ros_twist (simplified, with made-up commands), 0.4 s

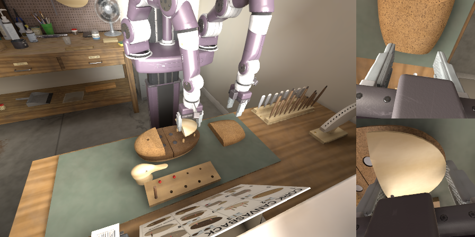R 376 -50 113, 1 0 -100, 5 100 0, 88. L 392 190 156, 0 0 -100, -100 3 0, 62. Base. Camera 869 -335 644, -69 32 -65, 39 92 4

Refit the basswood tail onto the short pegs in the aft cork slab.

right_twist: {linear: {x: 0.032, y: 0.092, z: -0.027}, angular: {x: 0.01, y: 0.04, z: 0.05}}
right_gripper: {position: 0.078}
left_twist: {linear: {x: 0.000, y: 0.000, z: 0.000}, angular: {x: 0.00, y: 0.00, z: 0.00}}
left_gripper: {position: 0.062}
cmd_vel: {linear: {x: 0.000, y: 0.000}, angular: {z: 0.000}}
